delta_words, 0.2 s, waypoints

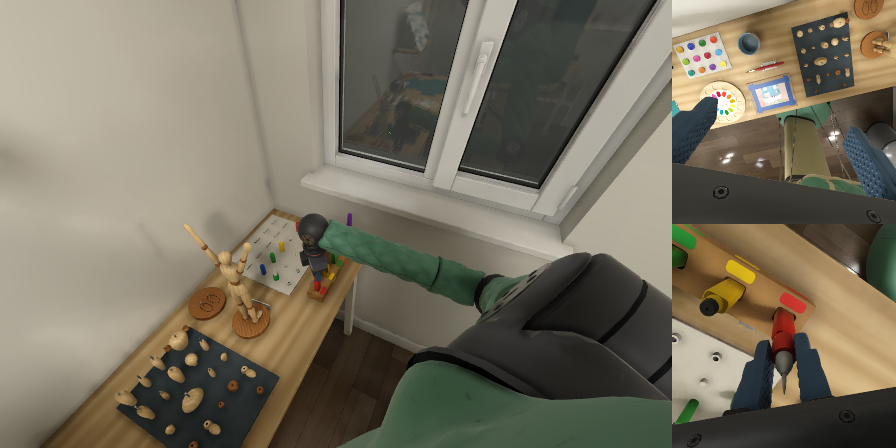R -60 755 550, 0 100 0, 32 0 -95, 19. L -547 101 136, 0 100 0, 80 0 60, 110. Base. Head -37 43. Camera 1652, 0 69 72, 100 0 0

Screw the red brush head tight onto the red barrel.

R down 1 cw 16 open 9 L right 1 tipaway 0 B500500500 E502499
